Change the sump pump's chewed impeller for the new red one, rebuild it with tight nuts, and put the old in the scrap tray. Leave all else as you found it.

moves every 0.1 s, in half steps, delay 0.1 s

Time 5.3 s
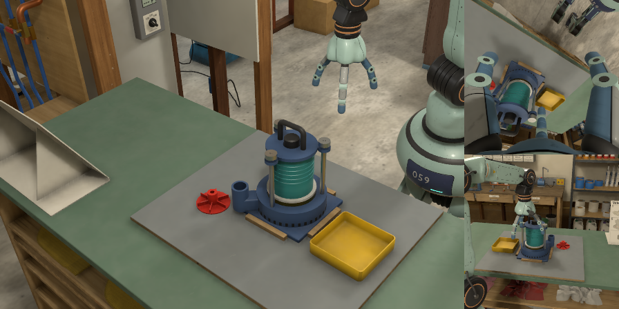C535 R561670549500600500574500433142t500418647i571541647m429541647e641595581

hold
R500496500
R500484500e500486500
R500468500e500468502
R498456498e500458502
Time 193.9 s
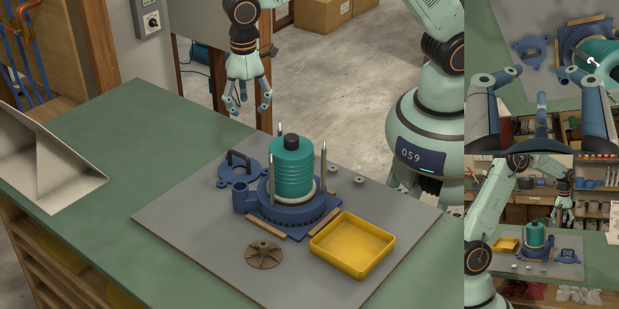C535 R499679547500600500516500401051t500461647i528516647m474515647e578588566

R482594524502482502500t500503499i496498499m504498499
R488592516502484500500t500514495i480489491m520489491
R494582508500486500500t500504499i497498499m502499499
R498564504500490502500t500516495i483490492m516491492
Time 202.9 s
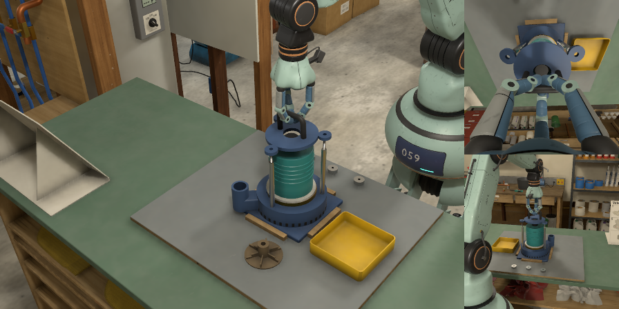C535 R526665513500600500526500403000t500493646i504503646m493505646e598578557

R502506500
R502508500
R500506500
R500506500
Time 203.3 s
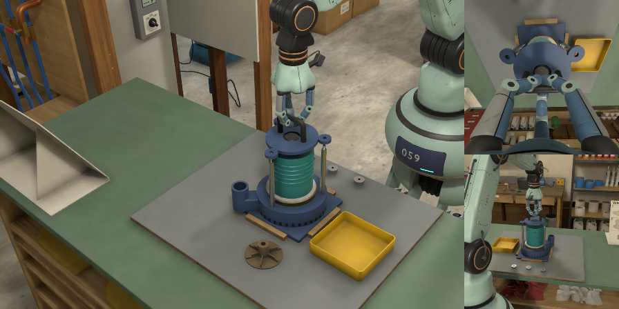C535 R526668513500600500526500403000t500493646i504503646m493505646e597579557

R500506500
R500508500
R500508502
R502506502
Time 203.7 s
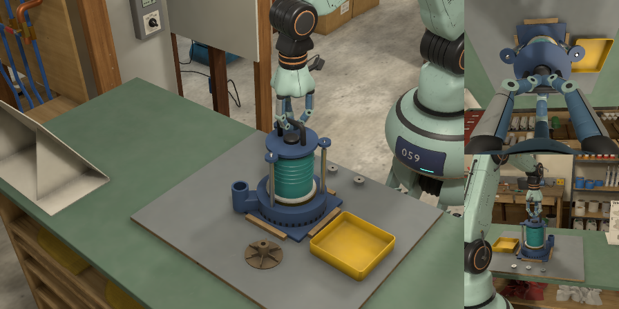C535 R526670513500600500526500403000t500493646i504503646m493505646e597579556

R502506500
R500506500
R500508500
R500506500
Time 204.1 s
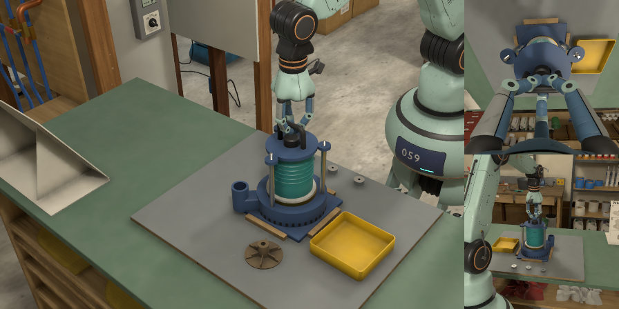C535 R526672513500600500526500403000t500493646i504503646m493505646e596579556

hold
R500496500
hold
hold
hold
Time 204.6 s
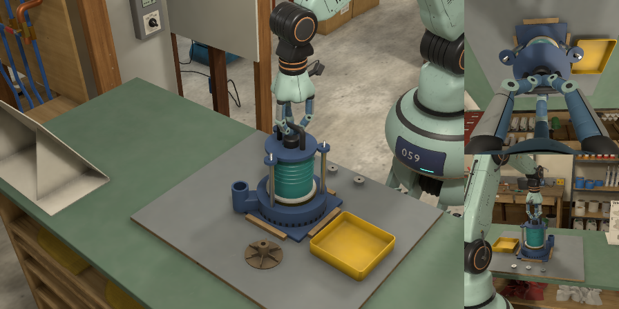C535 R526673513500600500526500403000t500493646i504503646m493504645e596580556

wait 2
R500500500t500512493i484490488m516491489
Rt500505497i493496496m507496496
Rt500499500i501500500m499500500
Rt500497500i502501500m498501500
Rt500490500i510506500m491505500
Rt500485500i515508500m488507500
Rm489507501
hold
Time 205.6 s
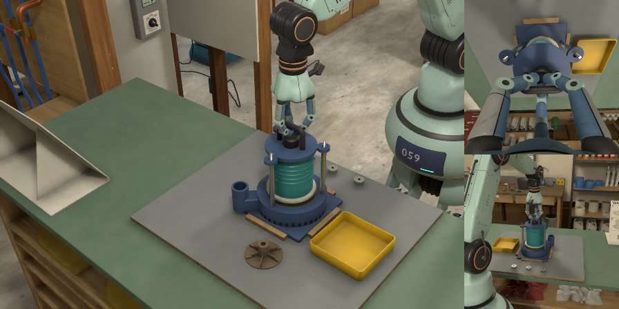C535 R526672513500600500526500403014t500484646i512507646m486507646e596580556

hold
Ri502501500m498501500
hold
R500484500
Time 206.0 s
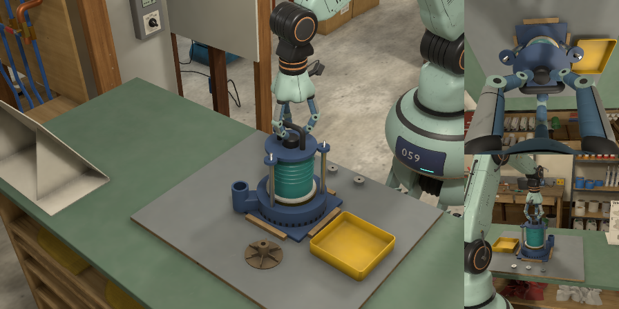C535 R526672513500600500526500403032t500476646i521512646m479512646e596580556

R500464500t500496500i504502500m496502500
R504446502500498500500t500495500
R508438504500496500500
R526446510500494500500i502501500m498501500
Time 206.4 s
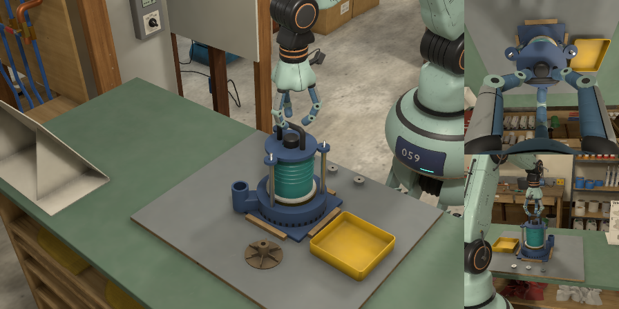C535 R527664513500600500527500404039t500473646i524514646m476514646e598578557

R548468518500492500500
R568496527500490500500
R582520535500488498500
R586540535500488498500
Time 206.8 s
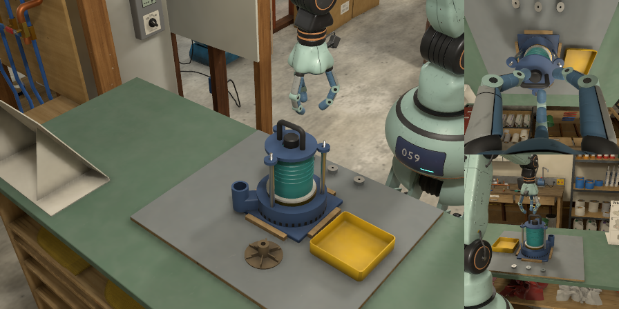C535 R538659518499600500533500406041t500471646i525514646m475514647e607573562

R584554533500488500500
R576566529502488500500
R568574527502486498500
R560580525500486498500
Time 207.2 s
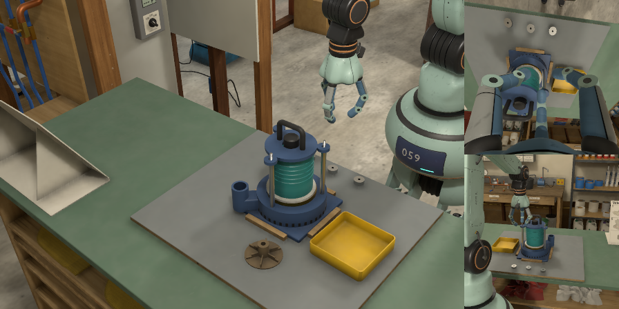C535 R556672525499600500542500409041t500471646i525514646m475514647e619569569

R552586522500488500500
R544592518500488500500
R538596514500486498500
R530598512500486500500
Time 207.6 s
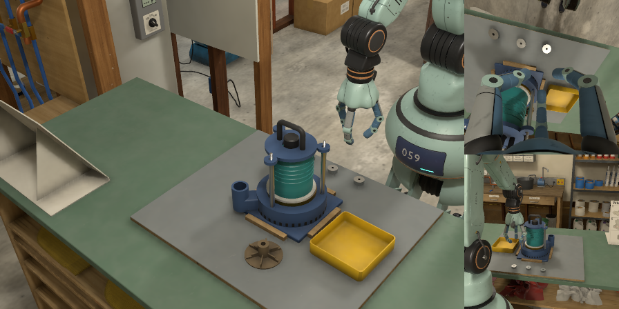C535 R566691530500600500551500414041t500471646i525514646m475514647e619569568

R524600510500488500500
R516596506500488500500
R508586504500490500500
R504562502500494500500
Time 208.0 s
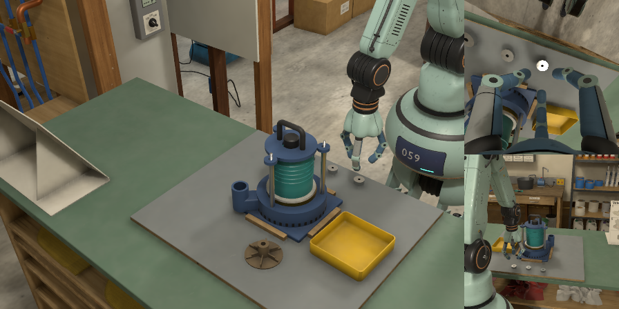C535 R571714532500600500559500419041t500471646i525514646m475514647e605575557

R502540500500496500500
R500520500
R500506500
hold
